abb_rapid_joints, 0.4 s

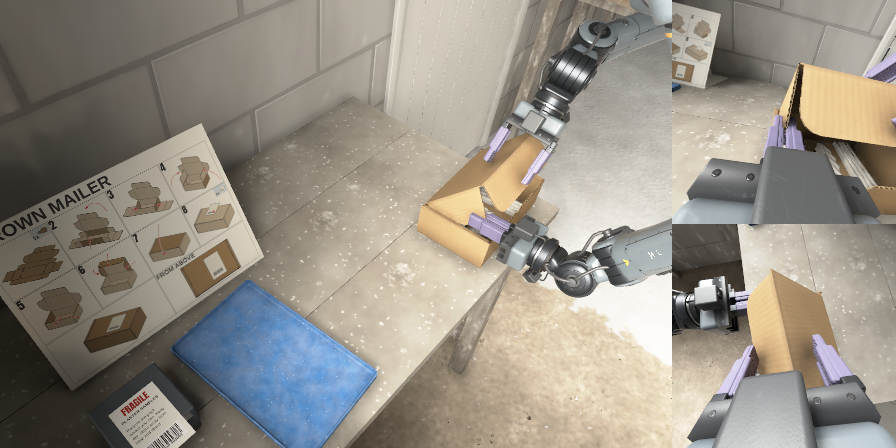R joints 1 32 -62 115 -33 -44 12, 184 44 955, 5 58 -81, 100 0 6, 78. L joints -41 2 -28 70 43 54 21, 171 152 895, 100 2 -6, 2 -100 2, 6. Torso joints 646. Base. Camera -89 857 1630, 45 -50 -74, -72 -69 3
T_ROB_R: MoveAbsJ [0.6,32.3,-62.3,115.3,-33.0,-44.5,11.7], vmax, fine, tool0;
T_ROB_R: g_MoveTo 78.2;
T_ROB_L: MoveAbsJ [-41.3,1.6,-27.8,70.0,42.9,54.2,21.5], vmax, fine, tool0;
T_ROB_L: g_MoveTo 6.3;
Set_torso [646.1];
Set_base [0.0,0.0,0.0];

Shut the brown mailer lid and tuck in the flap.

T_ROB_R: MoveAbsJ [-0.4,32.8,-62.7,117.3,-31.9,-46.0,11.6], vmax, fine, tool0;
T_ROB_R: g_MoveTo 77.8;
T_ROB_L: MoveAbsJ [-41.4,1.6,-27.7,70.0,43.0,54.3,21.5], vmax, fine, tool0;
T_ROB_L: g_MoveTo 0.1;
Set_base [0.0,0.1,0.0];
